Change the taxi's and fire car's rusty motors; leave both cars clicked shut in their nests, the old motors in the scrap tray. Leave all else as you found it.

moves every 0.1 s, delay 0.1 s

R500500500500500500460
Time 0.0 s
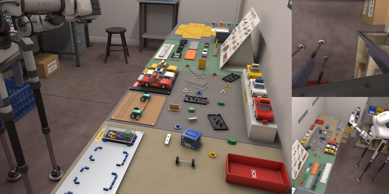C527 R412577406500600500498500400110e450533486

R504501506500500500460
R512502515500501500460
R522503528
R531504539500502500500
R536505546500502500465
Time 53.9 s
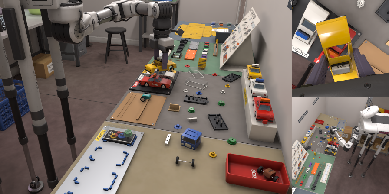C527 R517598518501600500547500412049e466551593

R506496537500520501500
R506497536501520500500e478499510
R506497536500519500500e476489509
R505497536500520500500e476487508
R505498537500520500500e479497507
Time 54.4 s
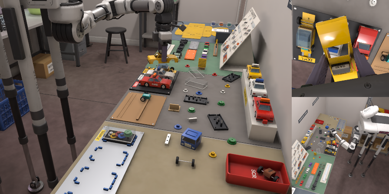C527 R520597537500600500514500401049e454549598

R506501536500520500500
R506505536500519500500
R505514534501519500500
R504523531501517500500
R503533520500511500500
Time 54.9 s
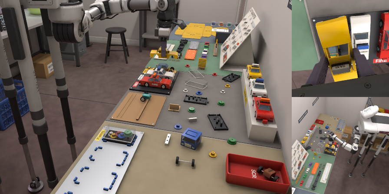C527 R522599553500600500483500401049e448553600

R502536509500505500500
R500529502
R500518500
R500508500
hold
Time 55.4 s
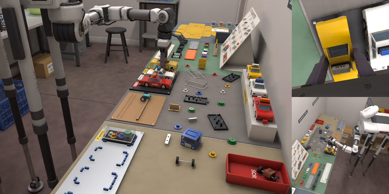C527 R523613558500600500473500404049e445561601

hold
hold
R500503500
R501506500
R501507500
R500506500
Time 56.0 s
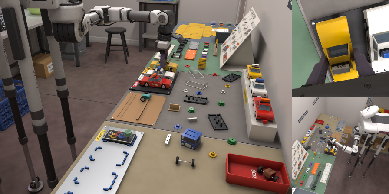C527 R523615558500600500473500404049e445561601

R499506500
R500506500
R500505500
R500504500
hold
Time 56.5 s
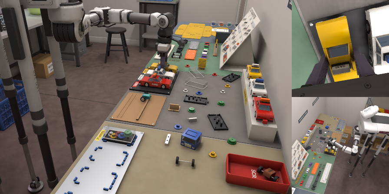C527 R523618558500600500473500404049e445563601

hold
R500506500
R500512500
R500514500
R500516500
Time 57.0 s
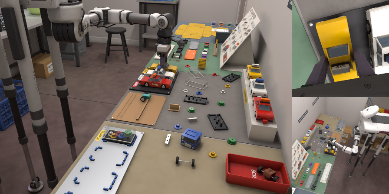C527 R523618558501600500473500404049e445563601

R500516501
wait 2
R500509500
R500502500
R500499500
R500498501
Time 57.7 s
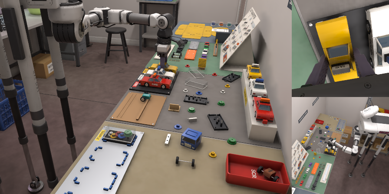C527 R523618558501600500473500404049e445563601

R500497501
hold
hold
R500500500500500500500
hold
hold
hold
R500500500500500500513
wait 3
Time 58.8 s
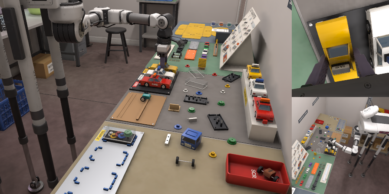C527 R523618558501600500473500404054e445563601

hold
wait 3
R500487500500500501500
R500473499
R499459495
R497456488
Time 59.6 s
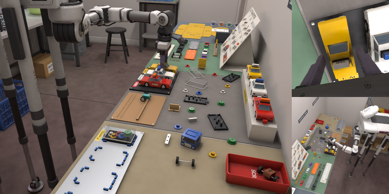C527 R523613558500600500473500404062e445560601

R493463471
R488476455
R485490445
R484499443
R484509444500500500500
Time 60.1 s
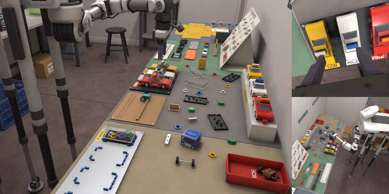C527 R518598539500600500473500404062e454551598

R485516447
R488526457
R492531470
R496527485
R498518495
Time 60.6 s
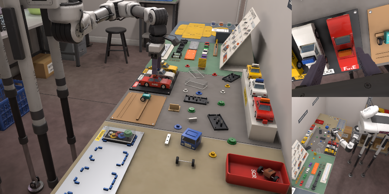C527 R512608518500600500473500404062e465553594

R500509499
R500503500
hold
hold
R500508500
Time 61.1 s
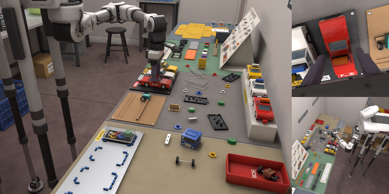C527 R512612517500600500473500404062e466555593

R500515500500499500500
R500515500
R500510500500500500477
R500505500
R500503500
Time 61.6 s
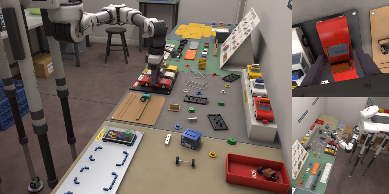C527 R512618517500600500474500403058e466558593

hold
hold
R500501500
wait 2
R500495500
R500487500
R500472500e500488499
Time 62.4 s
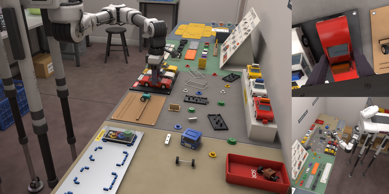C527 R512617517500600500474500403049e466558593

R500462499500499500500e501484498
R500463495500495500500e504484497
R500473490500490500500e508485495
R499489485500485500500
R499501482500481500500
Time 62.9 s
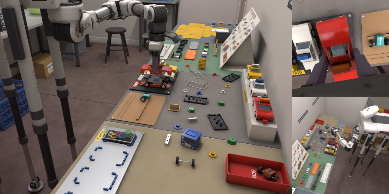C527 R512602514500600500486500401049e468550591

R499506481500480500500
R499507481500480500500
R499506480500480499500
R499507480500479499500
R499507480499479500500
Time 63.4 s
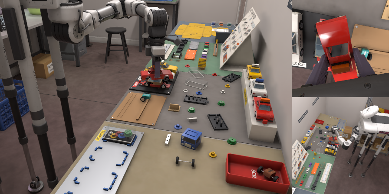C527 R512605504500600500522500402049e476547586

R500507481499479500500
R500506481500480500500
R499506480500480500500
R499506480500479500500
R499506480500479499500
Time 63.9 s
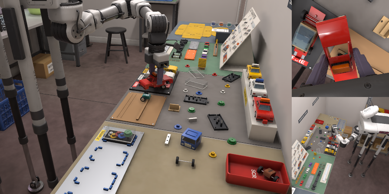C527 R511608494500600500555500417049e484546579

R499507481500479499500
R499507480499480500500
R499506481499480500500
R499506481500479500500
R499506480500479500500
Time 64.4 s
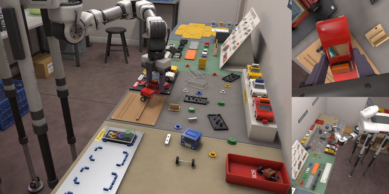C527 R511611485500600500579500439049e490546573

R499507480500479500500
R499509480500480499500
R499511482500481499500
R500516487500486500500
R500520494500493500500
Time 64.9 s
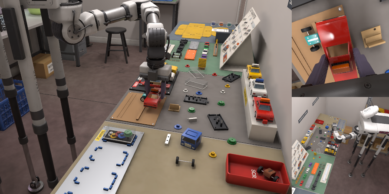C527 R511617475500600500596500471049e499547563

R500517498
R500510500500499500513
R500504500
hold
R500501500
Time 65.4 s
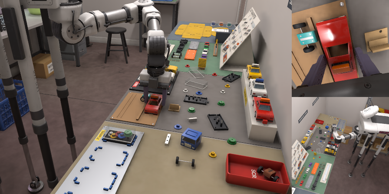C527 R511622475500600500596500474062e500549562

hold
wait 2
R500488500
R500476501500501500500
R500469504500504500500
R501471508500508500489
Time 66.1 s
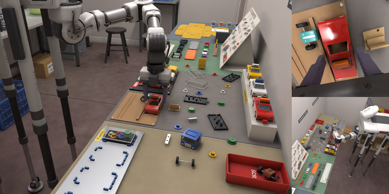C527 R510618475500600500596500473062e499547562

R501481512500514500500
R502492517500518500500
R501499519500520500500
R502500519500520501500
R502500519500521501500
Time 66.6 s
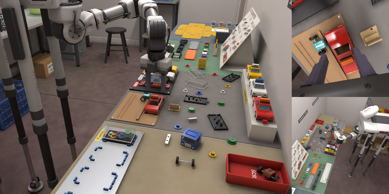C527 R511609482501600500587500451051e494544569

R502501519500521500500
R501501519500520500500
R501500519500520500500e487508514
R502500519500520500500
R502500519500521500500
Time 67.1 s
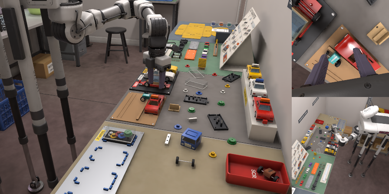C527 R512610491500600500564500423051e487546577

R502500519501521500500
R501500519501520500500
R501501520500520500500
R502501520500520501500
R502500519500520501500
